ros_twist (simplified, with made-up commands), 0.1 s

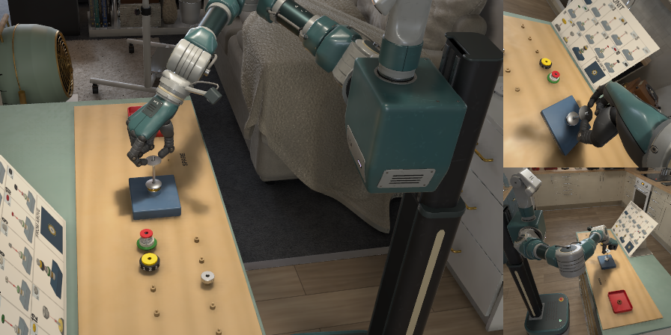R 515 -55 113, 0 0 -100, 82 58 0, 17, tips 17 24 107, 17 67 108, 6 44 66, -10 42 59, -21 41 53. Base. Camera 504 1054 894, -14 -80 -58, -99 13 7

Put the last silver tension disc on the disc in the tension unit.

twist: {linear: {x: 0.001, y: -0.002, z: -0.113}, angular: {x: 0.00, y: 0.00, z: 0.00}}
gripper: {position: 0.002}
thumb: {thumb_x: 0.000, thumb_y: 0.000, thumb_z: 0.000}
index: {index_x: 0.000, index_y: 0.000, index_z: 0.000}
middle: {middle_x: 0.000, middle_y: 0.000, middle_z: 0.000}
ring: {ring_x: 0.000, ring_y: 0.000, ring_z: 0.000}
little: {little_x: 0.000, little_y: 0.000, little_z: 0.000}
cmd_vel: {linear: {x: 0.000, y: 0.000}, angular: {z: 0.00}}
